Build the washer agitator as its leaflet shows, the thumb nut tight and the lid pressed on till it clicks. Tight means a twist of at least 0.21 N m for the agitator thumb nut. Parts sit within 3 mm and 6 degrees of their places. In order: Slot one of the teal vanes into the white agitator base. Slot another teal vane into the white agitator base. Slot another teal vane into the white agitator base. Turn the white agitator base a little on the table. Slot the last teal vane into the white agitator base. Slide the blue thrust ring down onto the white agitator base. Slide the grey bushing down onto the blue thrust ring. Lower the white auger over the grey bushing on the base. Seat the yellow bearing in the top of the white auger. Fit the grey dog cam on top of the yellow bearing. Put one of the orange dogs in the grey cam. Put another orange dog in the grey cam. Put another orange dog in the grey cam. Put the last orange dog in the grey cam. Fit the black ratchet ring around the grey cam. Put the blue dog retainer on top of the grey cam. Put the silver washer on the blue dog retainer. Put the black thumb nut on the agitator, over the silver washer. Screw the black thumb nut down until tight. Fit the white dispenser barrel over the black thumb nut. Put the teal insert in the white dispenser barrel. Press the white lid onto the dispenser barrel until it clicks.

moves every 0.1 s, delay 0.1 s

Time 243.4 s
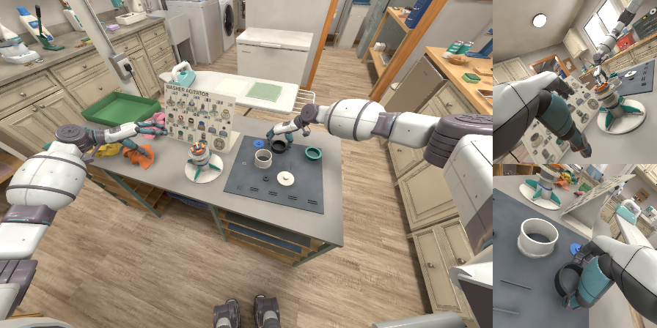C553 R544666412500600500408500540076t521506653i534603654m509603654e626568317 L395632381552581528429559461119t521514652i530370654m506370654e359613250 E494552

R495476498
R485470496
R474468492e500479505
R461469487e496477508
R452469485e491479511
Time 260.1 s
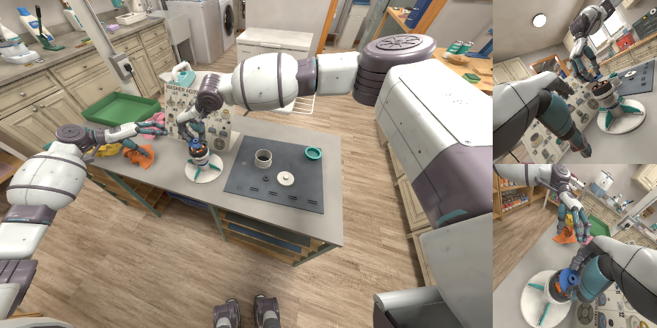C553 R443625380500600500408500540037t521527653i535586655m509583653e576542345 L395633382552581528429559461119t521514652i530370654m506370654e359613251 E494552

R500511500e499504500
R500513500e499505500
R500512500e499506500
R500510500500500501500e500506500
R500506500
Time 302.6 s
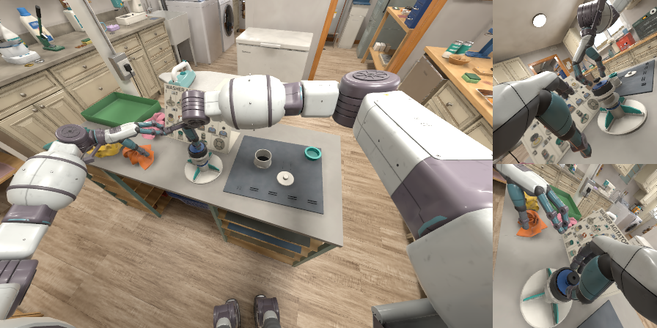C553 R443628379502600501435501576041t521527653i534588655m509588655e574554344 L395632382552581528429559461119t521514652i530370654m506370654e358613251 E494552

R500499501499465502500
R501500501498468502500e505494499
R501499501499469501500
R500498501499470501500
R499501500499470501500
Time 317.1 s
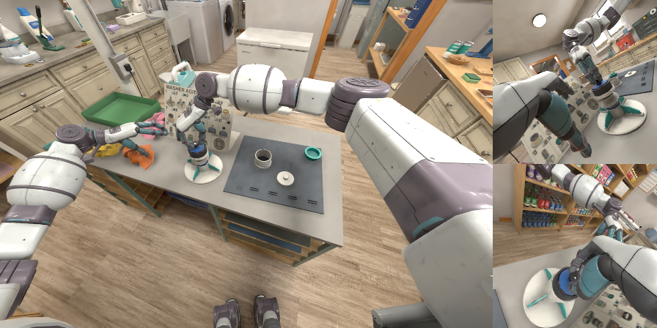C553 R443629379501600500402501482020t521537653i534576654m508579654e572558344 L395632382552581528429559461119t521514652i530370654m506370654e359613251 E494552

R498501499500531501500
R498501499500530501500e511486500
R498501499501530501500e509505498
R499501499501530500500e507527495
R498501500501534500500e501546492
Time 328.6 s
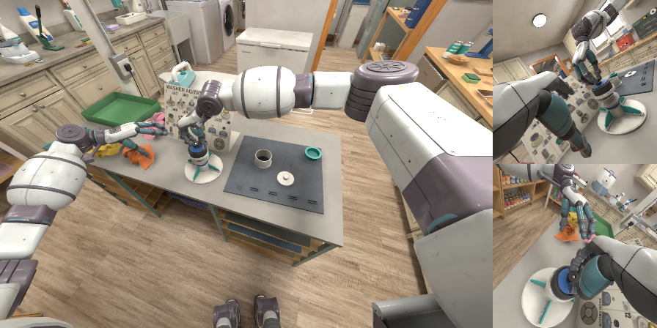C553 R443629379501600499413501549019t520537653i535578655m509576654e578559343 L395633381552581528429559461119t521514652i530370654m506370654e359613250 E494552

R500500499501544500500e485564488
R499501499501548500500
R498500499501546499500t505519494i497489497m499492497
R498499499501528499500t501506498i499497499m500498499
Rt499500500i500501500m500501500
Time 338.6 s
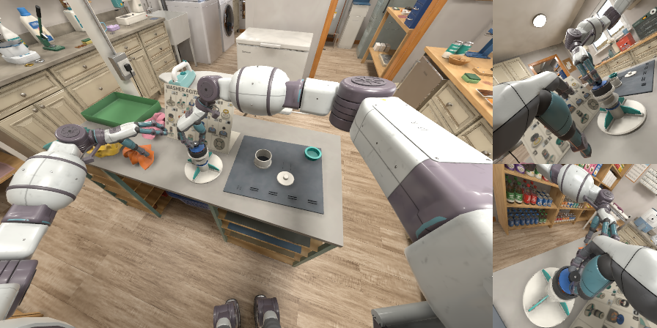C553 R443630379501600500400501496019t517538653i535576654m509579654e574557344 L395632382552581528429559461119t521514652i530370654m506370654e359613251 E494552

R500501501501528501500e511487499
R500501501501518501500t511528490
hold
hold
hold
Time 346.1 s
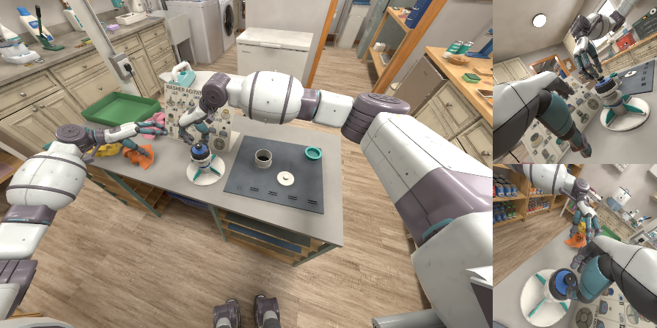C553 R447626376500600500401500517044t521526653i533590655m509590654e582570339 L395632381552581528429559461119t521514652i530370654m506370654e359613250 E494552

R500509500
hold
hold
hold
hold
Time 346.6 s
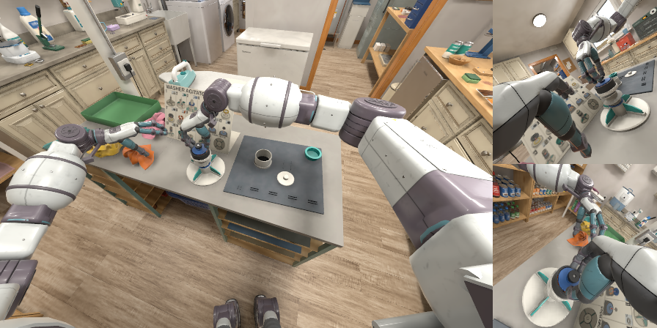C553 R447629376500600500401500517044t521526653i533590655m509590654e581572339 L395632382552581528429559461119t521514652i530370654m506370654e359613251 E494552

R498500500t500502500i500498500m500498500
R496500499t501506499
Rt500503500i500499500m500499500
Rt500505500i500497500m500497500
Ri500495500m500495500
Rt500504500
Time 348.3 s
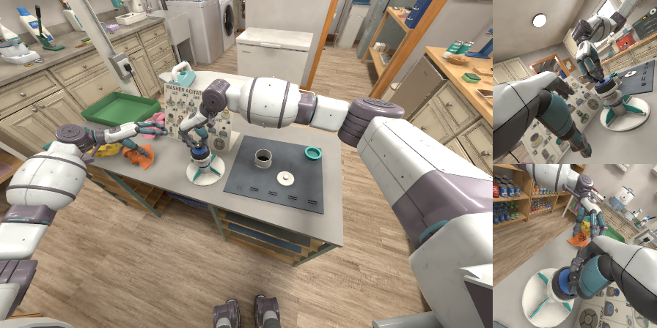C553 R446629376500600500402500520020t521538653i534579654m509578654e581572339 L395632382552581528429559461119t521514652i530370654m506370654e359613251 E494552

R499504501500525499500
R499504501501528500500t507528490i497487496
R500504501501527500500
R501503502500518500500t512529491m500486495
R500503502500508500500
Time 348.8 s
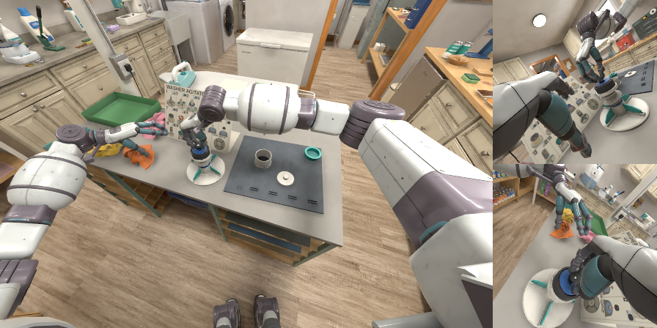C553 R446630376500600500418500558019t513538652i534576654m508579654e581574339 L395633382552581528429559461119t521514652i530370654m506370654e359614251 E494552

Rt516529490
hold
R501503502500503499500t517529490m499485494
R501504502500513500500e496502500
R500504501500522500500
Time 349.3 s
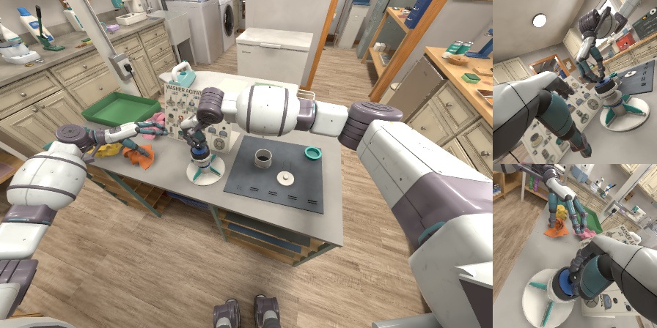C553 R446630376500600500422500562019t514538652i534576654m509579654e581574339 L395633382552581528429559461119t521514652i530370654m506370654e359613251 E494552

R500503500500518500500t518529490i497487496
Ri496485495
hold
Rt519528490i496484494
Rt514522494i497488496m499491496
R498501500t505507499i499496499m500497499
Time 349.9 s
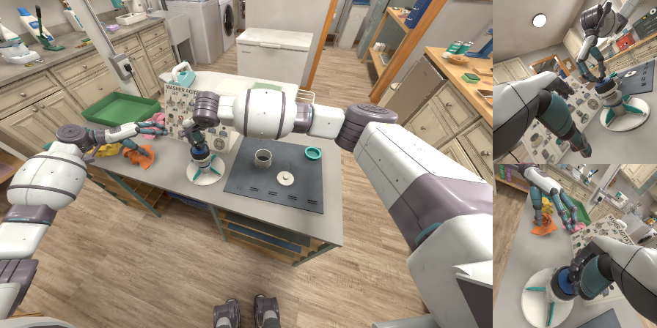C553 R446630376500600500434500575018t514539652i535578654m509577654e579576339 L395633382552581528429559461119t521514652i530370654m506370654e359613251 E494552

R498500500t500499500i500501500m500501500
hold
Rt501500500i500501500m500501500
R499500499t502500500i500501500m500501500
Rt502498500i500503500m500503500
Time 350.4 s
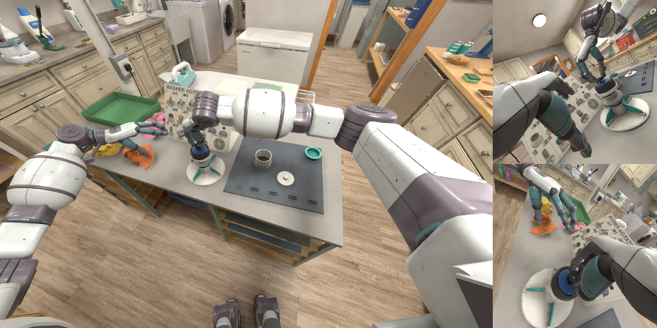C553 R446630376500600500435500576023t512536652i535580655m509578654e579576339 L395633382552581528429559461119t521514652i530370654m506370654e359613251 E494552

Rt505494500i499507500m500508500
Rt508490501i499509500m501512500
R500497500t507492501i499506500m500509501
R501493500t504499501i499500500m500501501
R504487501t501499500i500501500m500500501
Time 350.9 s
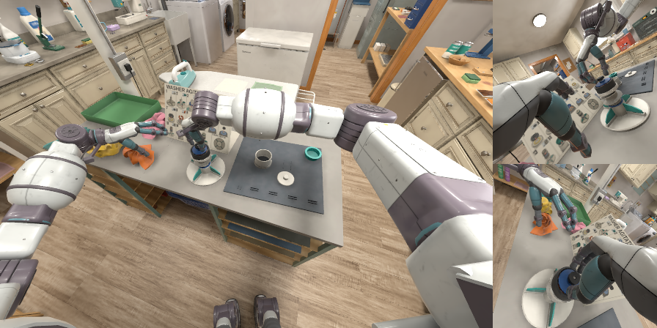C553 R446628376500600500435500576042t521527653i534588655m509590655e579575339 L395633382552581528429559461119t521514652i530370654m506370654e359613251 E494552

R509485501i500502500
R517487503t500497500i500504500m500503500
R525492504t500499500i500501500m500501499
R531498505500501500500t501496500i500503500m500504499e527494494
R534503505t501498500i500501500m500501500e530496492
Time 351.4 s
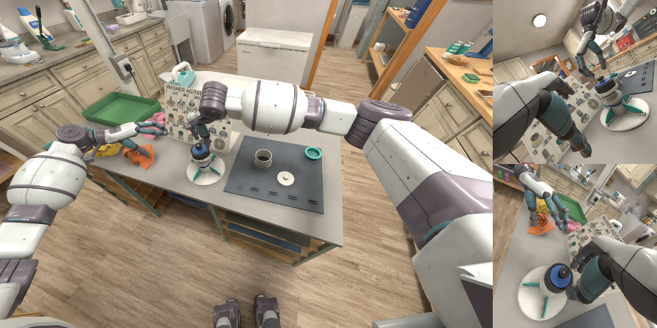C553 R456623378500600500435500576045t521526653i534591655m509591654e588572337 L395633382552581528429559461119t521514652i530370654m506370654e359613251 E494552

R535506505500501500500t500495500i500504500m500505500e531498490
R536506505499501499500t500499500i500501500m500501500
R536505506499501499500t500496500i500504500m500504500
R535505505500501500500t500499500i500501500m500501500
R535505505500502500500t500496500i500504500m500504500
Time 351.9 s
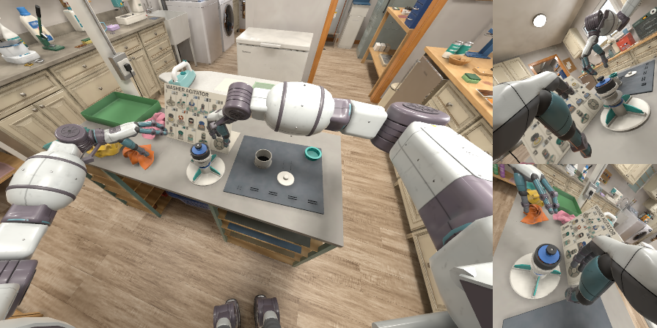C553 R475625380500600500437500578054t521521653i534595655m509595654e605571331 L395632382552581528429559461119t521514652i530370654m506370654e359613251 E494552

R536504505t500499500i500501500m500501500e528495486
R536503505t500496500i500504500m500504500
R535504505500501500500t500499500i500501500m500501500
R535506505t500495500i500504500m500504500
R535506505499501500500t500499500i500501500m500501500
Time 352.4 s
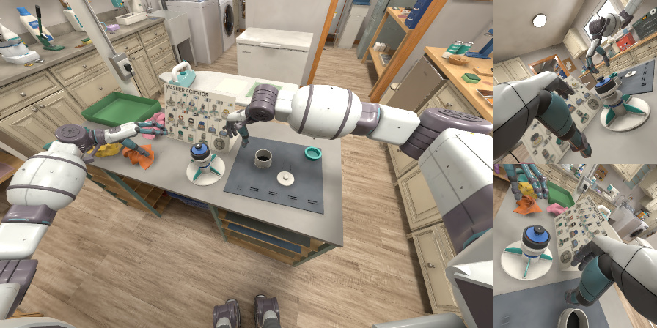C553 R493628383500600500439500579060t521518653i534598655m509599654e619570322 L395633382552581528429559461119t521514652i530370654m506370654e359613251 E494552

R536507505t500496500i500504500m500504500e525495483
R535510505500501500500t500499500i500501500m500501500e524495483
R535511505t500496500i500504500m500504500e523496482
R535512505500501500500t500499500i500501500m500501500
R532516505t501496500i500504500m500504500
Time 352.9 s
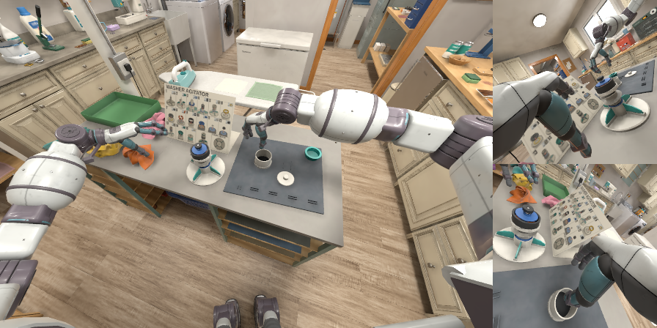C553 R512633386500600500440500580068t521514653i534602655m509603654e632568313 L395632382552581529429559461119t521514652i530370654m506370654e359613251 E494552

R527522504500501500500t501499500i500501500m500501500
R518525503500501500500t500496500i500504500m500504500
R511525502t500493500i500506500m500506500
R504518501t500490500i500510500m500509500
R501511500t500489500i500511500m500511500
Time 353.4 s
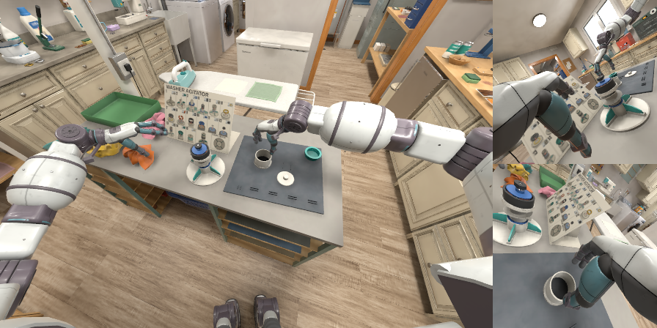C553 R521644387500600500441500580083t521506653i534610655m509610654e636572308 L395633382552581528429559461119t521514652i530370654m506370654e359613251 E494552

R500505500
R500502500m500504500
hold
hold
hold
R500506500
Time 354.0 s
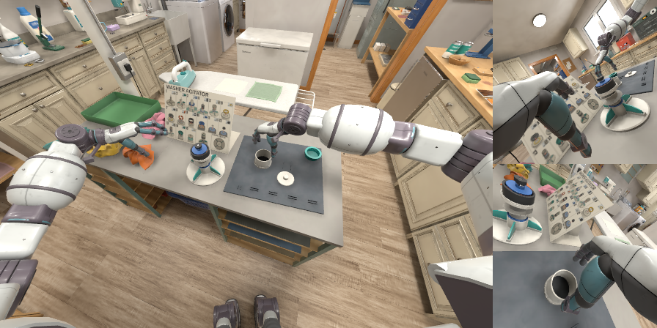C553 R521645387500600500441500581098t521499653i534617655m509617654e635572308 L395633382552581528429559461119t521514652i530370654m506370654e359613251 E494552

R500512500e498502501
R500522500e496506501
R500527501e495510500
R500528500e495513500
R500524500e496511500
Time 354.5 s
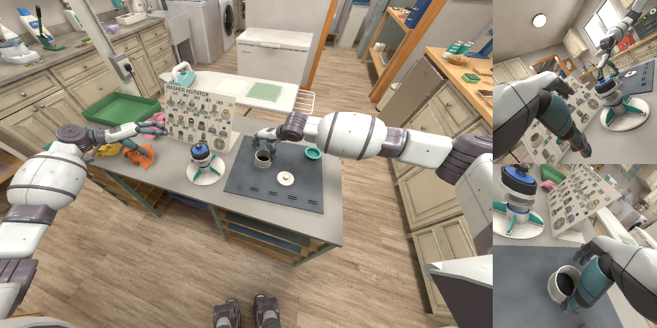C553 R521656387500600500441500581098t521499653i534617655m509617654e634576308 L395633382552581528429559461119t521514652i530370654m506370654e359613251 E494552

R499518499
R500510500
R500504500
hold
R500501500
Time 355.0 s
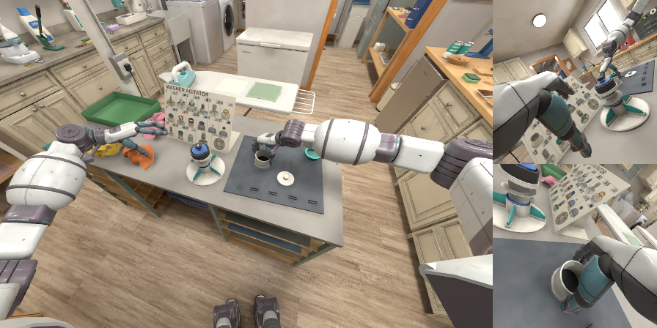C553 R521662387500600500441500581098t521499653i534617655m509617654e633578307 L395632382552581528429559461119t521514652i530370654m506370654e359613251 E494552

Rt500503500i499499500m500498500
Rt500506500i499496500m500495500
Ri500496500
Rt500506500i500496500m500495500
Rt500505500i500496500m500495500
Rt500505500i500496500m500495500
Rt500505500i500496500m500495500
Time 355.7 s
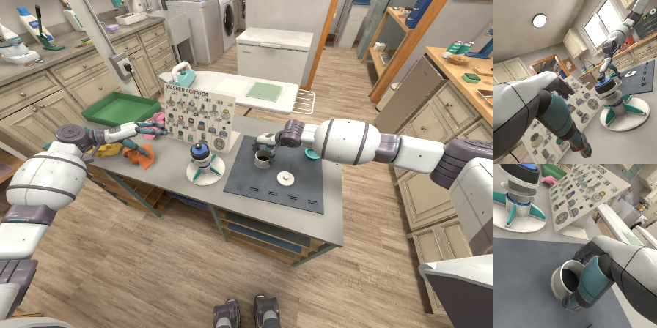C553 R521662387500600500441500581083t521507653i533611655m509610654e633579307 L395632382552581528429559461119t521514652i530370654m506370654e359613251 E494552

Rt500505500i500496500m500495500
Rt500499500i500496500m499500500
Rt500501500i500501500m500499500
Rt500513500i500496500m500495499
Rt501525499i499491500m500489499
Rt502532497i499485500m500485498
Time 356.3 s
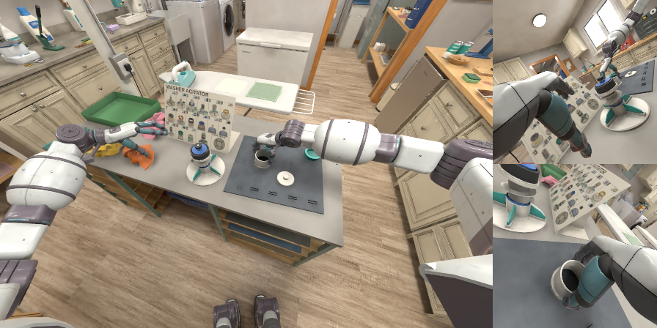C553 R521662387500600500441500581076t521511653i534608655m509607654e633579307 L395632382552581528429559461119t521514652i530370654m506370654e359613251 E494552

hold
Rt502530496i499484499m500483497
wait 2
R500497500
R499492500
R498484500
R494476499
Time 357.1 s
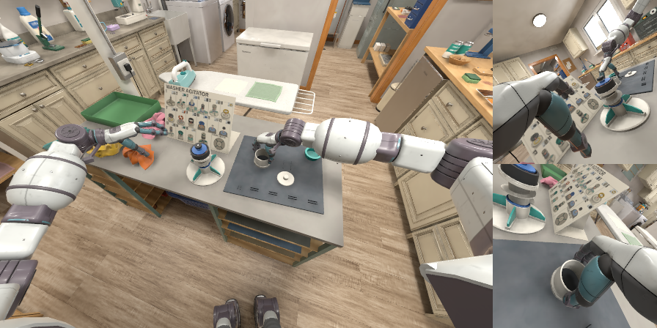C553 R521658387500600500441500581075t522511653i534607655m509606654e633577308 L395632381552581528429559461119t521514652i530370654m506370654e359613250 E494552

R485468498499500499500
R474463497
R462461496e481490522
R455462494499500499500e474490526
R451462494e468491528
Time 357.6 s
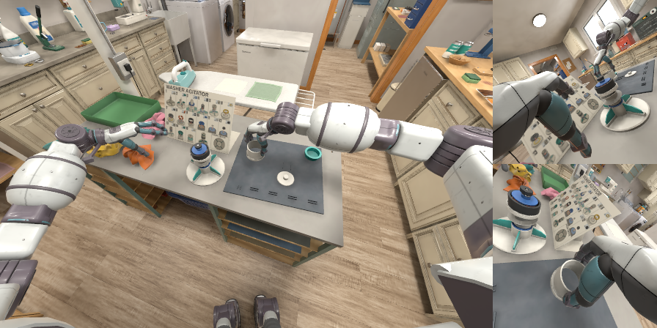C553 R506640385501600499441501581075t522511653i534607655m509606654e626573316 L395632381552581528429559461119t521514652i530370654m506370654e359613251 E494552

R450462493499500499500e465491529
R449465492e462492529
R448466493499500499500e458492528
R446466494499500499500e455490527
R445469493e452489526
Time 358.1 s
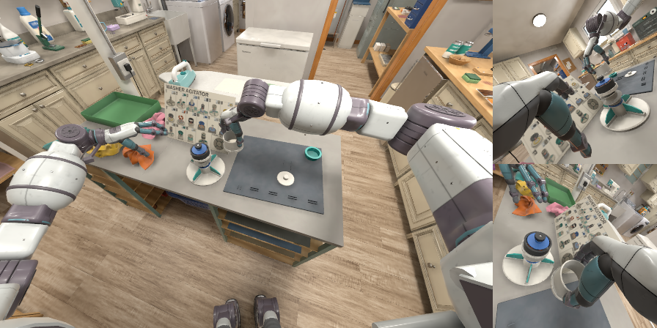C553 R478621382502600497441504581075t522511653i534607655m509606654e605568331 L395632382552581529429559461119t521514652i530370654m506370654e359613251 E494552

R444474492499500499500e450490524
R445476492e449490522
R449481493499500500500e452491518
R456491494e458497513
R469500496e470501507
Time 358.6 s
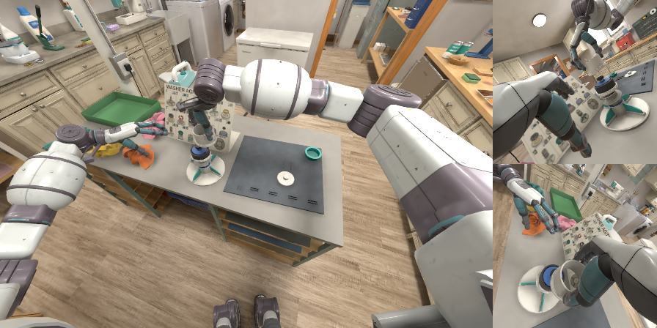C553 R451610377504600495441506581075t522511653i534607655m509606654e580564341 L395633381552581528429559461119t521514652i530370654m506370654e359613251 E494552

R481507497500500500500
R493510499
R498508500
R500505501
R500502500
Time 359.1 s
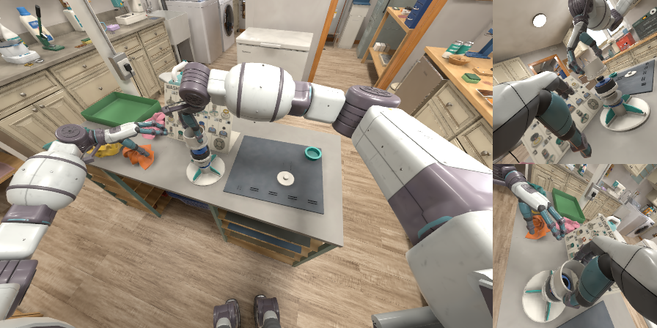C553 R446614377504600495441506581075t522511653i534607655m509606654e575566342 L395632382552581528429559461119t521514652i530370654m506370654e359613251 E494552

hold
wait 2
R500503500
R499508501
R499515501
R500518501
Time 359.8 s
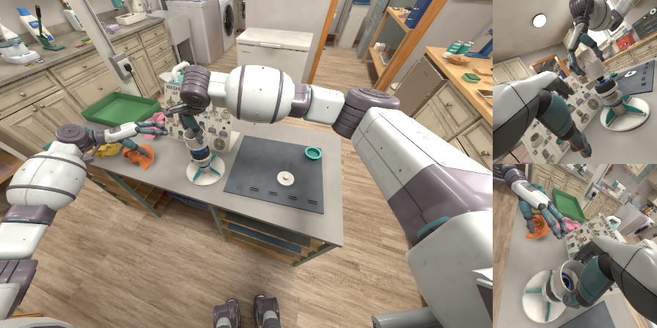C553 R446617377504600495441506581075t522511653i534607655m509606654e575568342 L395633382552581528429559461119t521514652i530370654m506370654e359613251 E494552

R500517500
R500512500
R500508500
R501505500
R501504499
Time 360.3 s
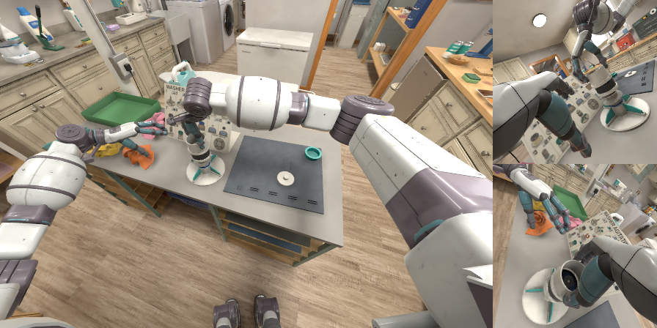C553 R446624377504600495441506581075t522511653i534607655m509606654e575571341 L395632382552581528429559461119t521514652i530370654m506370654e359613251 E494552

R501502498
R501502498
R501501498
R501501497501500501500
R501502498503500502500e507501498
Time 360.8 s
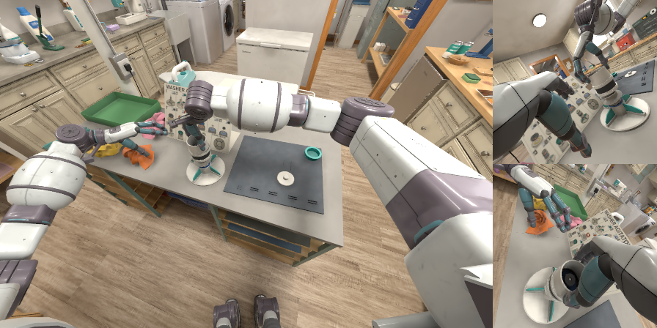C553 R446625376504600495441506581075t522511653i534607655m509606654e576572340 L395632382552581528429559461119t521514652i530370654m506370654e359613251 E494552

R501503499503500503500e507502498
R501503500503500502500
R500504499
R499504499
hold
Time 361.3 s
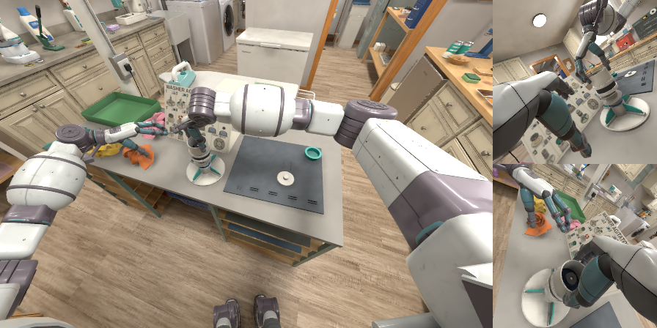C553 R446626376500600500441501581075t522511653i534607655m509606654e578573339 L395632382552581528429559461119t521514652i530370654m506370654e359613251 E494552

hold
Rm499485498
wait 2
Rt501516499i500492500m500492499
R500500500t501500500i501500500m501500500
Rt500499500i500501500
Rm500501500
Rt499500500i499501500m500501500
Ri500501500m500501500
Rt500496500i500505500m500505500
Rt500490500i500508500m500509500
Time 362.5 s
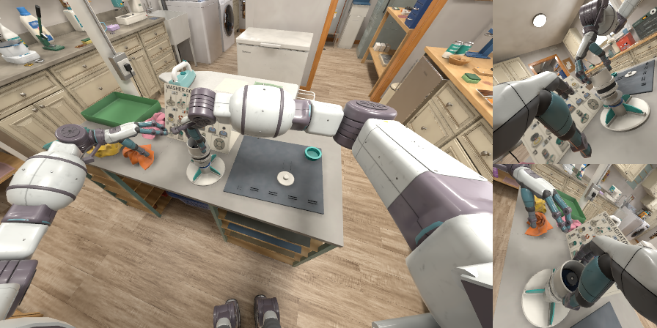C553 R446626376500600500441501581080t521508653i534610655m509608654e578574340 L395632382552581528429559461119t521514652i530370654m506370654e359613251 E494552

R500497501
R501492501t500494500i500503500m500504500
R502484500t500499500
R506479500
R518479503
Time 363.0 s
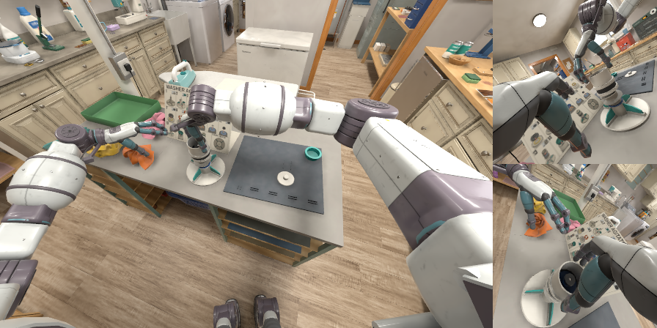C553 R447622376500600500441500581097t521499653i534617655m509617654e579571340 L395632382552581528429559461119t521514652i530370654m506370654e359613251 E494552

R532486505e531489495
R548496507e545492488
R559505509e554497482
R564510510e557500477
R564512509t500499500i500501500m500501500e556500474
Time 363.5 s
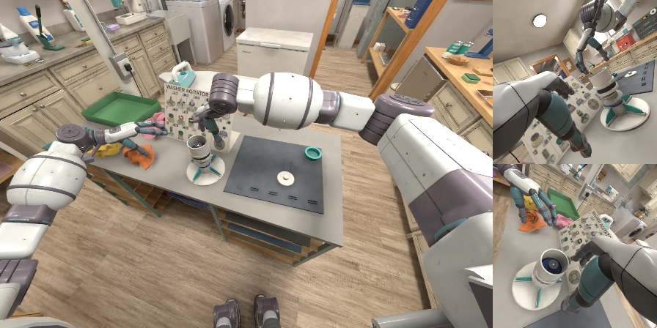C553 R469619379500600500441500581097t521499653i534617655m509617654e602568333 L395633382552581528429559461119t521514652i530370654m506370654e359614251 E494552

R564512510500500500500e554497471
R564513510e551496470
R564514509e547496468
R564514510m500501500e544495467
R564513510e541493467
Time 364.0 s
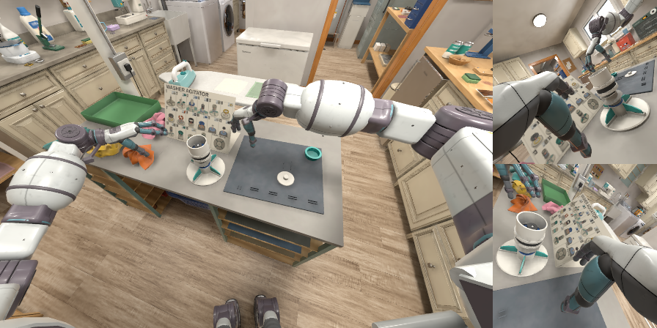C553 R503625384500600500441500581099t521498653i534618655m509617654e628566316 L395633382552581528429559461119t521514652i530370654m506370654e359613251 E494552

R564515510t500499500i500501500e538494467
R563513510e534493467
R563511511e531491468
R564512510e528491468
R565513510m500501500e526492469
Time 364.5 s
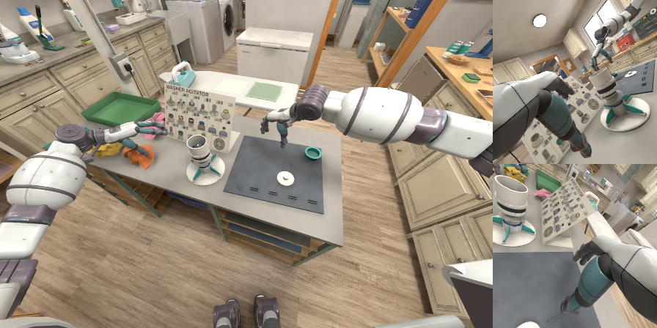C553 R537632390500600500441500581100t521497653i534618655m509618654e646562299 L395632382552581528429559461119t521514652i530370654m506370654e359613251 E494552

R564508511e523490471
R564510510e520491473
R564510510
R563510510t500499500i500501500
R557515508
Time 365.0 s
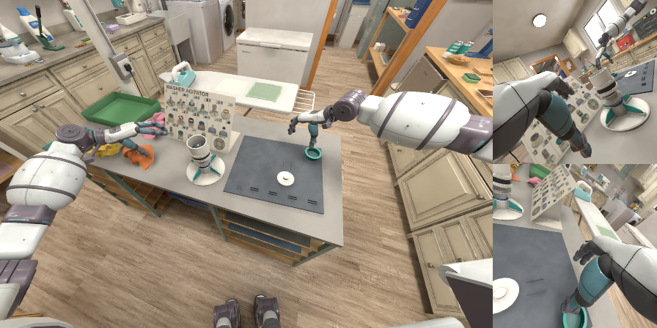C553 R571637395500600500441500581101t521497653i534618655m509619654e656558285 L395632382552581529429559461119t521514652i530370654m506370654e359613251 E494552

R548519508
R532524505
R519524503500500499500
R507519501
R502511501
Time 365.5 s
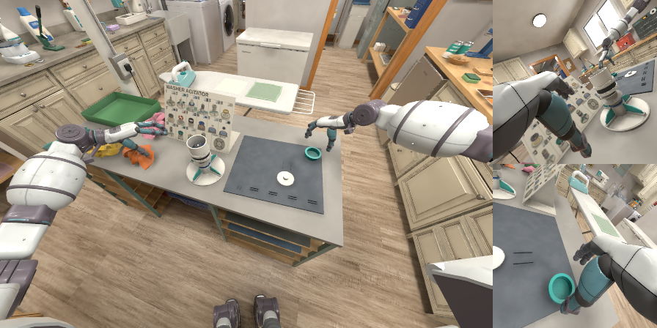C553 R590648398500600500441500581102t521496653i534619655m509619654e657560282 L395633382552581528429559461119t521514652i530370654m506370654e359613251 E494552

R500505500
hold
hold
hold
hold
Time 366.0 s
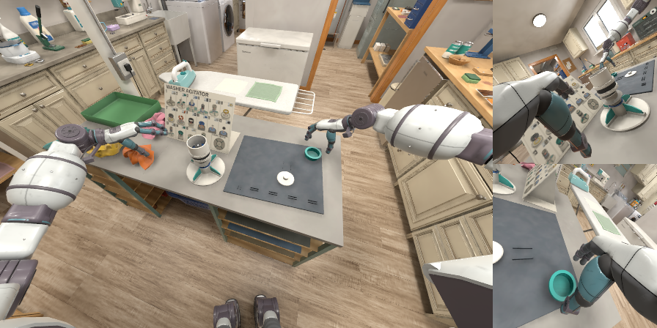C553 R590650398500600500441500581102t521496653i534619655m509619654e657561282 L395632382552581528429559461119t521514652i530370654m506370654e359613251 E494552

R499506500e499498502
R499512500
R499521501
R500528501
R500528501
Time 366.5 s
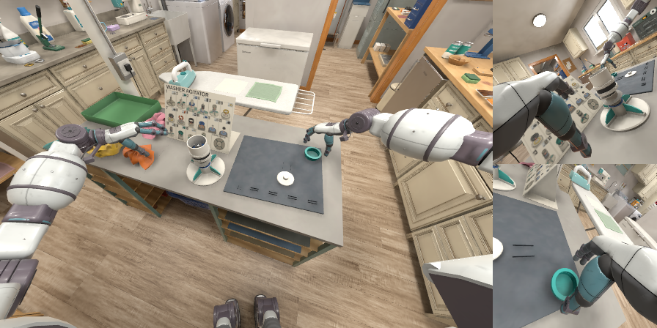C553 R589659398500600500441500581102t521496653i534619655m509619654e656563284 L395633382552581528429559461119t521514652i530370654m506370654e359613251 E494552

R500523501
R500517500
R500512499
hold
hold
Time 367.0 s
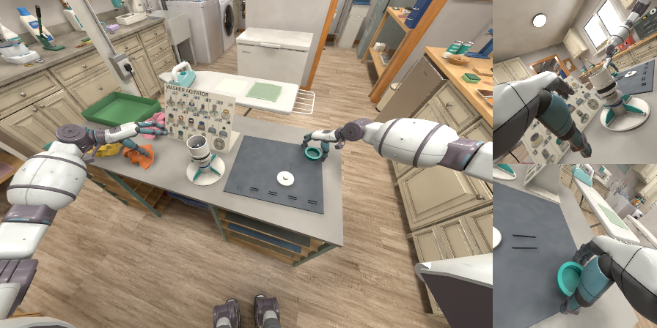C553 R589667398500600500441500581102t521496653i534619655m509619654e654567285 L395633382552581528429559461119t521514652i530370654m506370654e359613251 E494552

R500500500
Rt500503500i500496500m500496500
Rt500504500i500495500m500495500
Rt500504500i500495500m500495500
Rt500504500i500495500m500495500
Rt500504500i500495500m500495500
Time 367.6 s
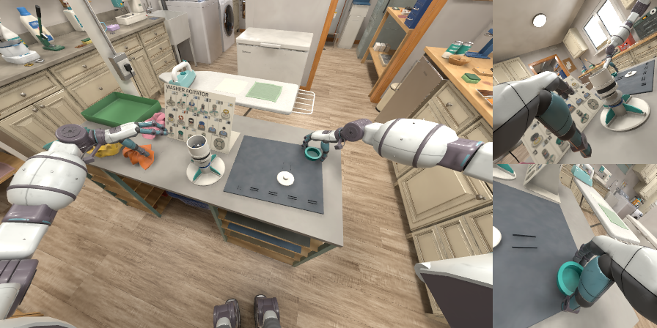C553 R589667398500600500441500581092t521501653i534614655m509613654e654567285 L395633382552581528429559461119t521514652i530370654m506370654e359613251 E494552

Rt500504500i500495500m500495500
Rt500504500i500495500m500495500
Rt500504500i500495500m500495500
Rt500499500i500495500m500500501
Rt500504500i500498500m500498500
Rt501515500i499495500m500494499
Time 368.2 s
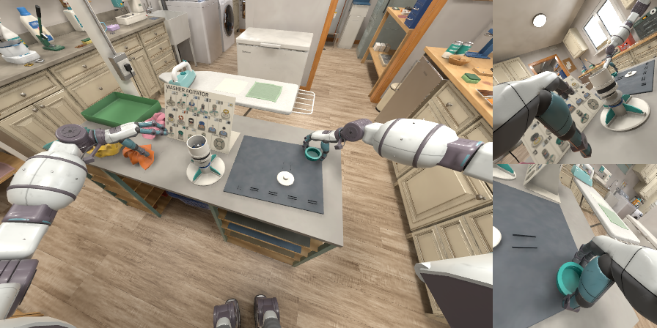C553 R589667398500600500441500581084t521503653i534607655m509608655e654567285 L395633382552581528429559461119t521514652i530370654m506370654e359613251 E494552

Rt501525499i499491500m500489498
Rt501525499i499489500m500489498
Rt501526499i499486500m500487499
Rm500486498
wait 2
R500497500
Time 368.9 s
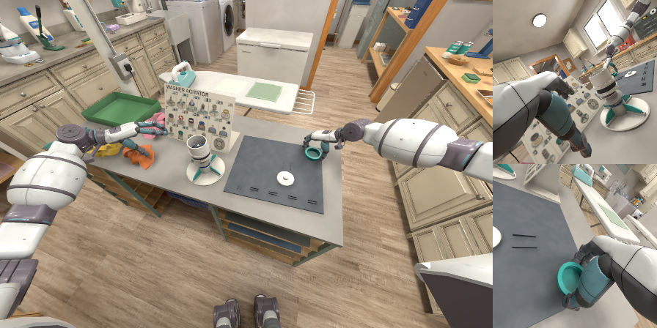C553 R589667398500600500441500581080t521506653i534606655m509607654e654567285 L395633382552581528429559461119t521514652i530370654m506370654e359613251 E494552

R499492500
R493485499
R483480497
R469477495e499492505
R456475493499500500500e496493510
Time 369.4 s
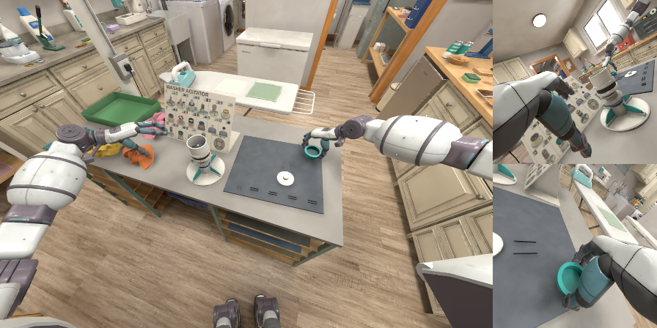C553 R585660397500600500441500581080t521506653i534606655m509606654e654564285 L395633382552581528429559461119t521514652i530370654m506370654e359613251 E494552

R446475491e493497514
R441477490499500499500e489501517
R439477490e486503520
R438475490499499500500e484503523
R439476490e481504526
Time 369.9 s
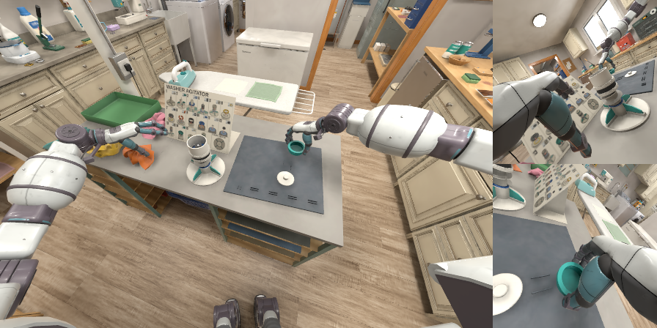C553 R556647393501600499441502581080t521506653i534606655m509606654e649564295 L395632382552581528429559461119t521514652i530370654m506370654e359614251 E494552

R439475491499500500500e478504527
R439473491e475503529
R439475490499500499500e472502531
R440476490e469502533
R439473492e466500533
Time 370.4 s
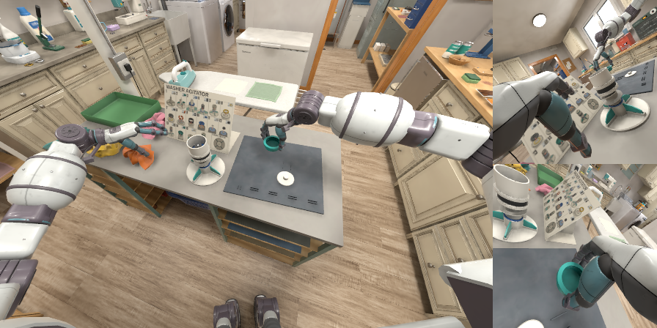C553 R523634387502600497441504581080t521506653i534606655m509606654e635566310 L395633382552581528429559461119t521514652i530370654m506370654e359613251 E494552

R440475491499500500500e462500533
R439474491e459498533
R439475491499500499500
R438476491
R438476492e450495530
